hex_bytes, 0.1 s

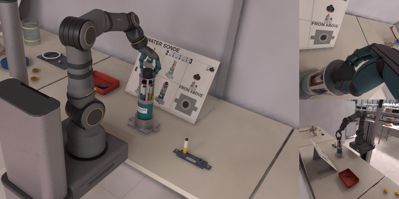R 35 618 1210, -12 99 2, 99 12 -6, 32, tips 13 18 104, 21 61 105, 6 63 105. Base. Camera 889, 4 53 85, 100 -7 0

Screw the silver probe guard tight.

8008008007FD83E9DBCBE800800800800800800800800800800800800
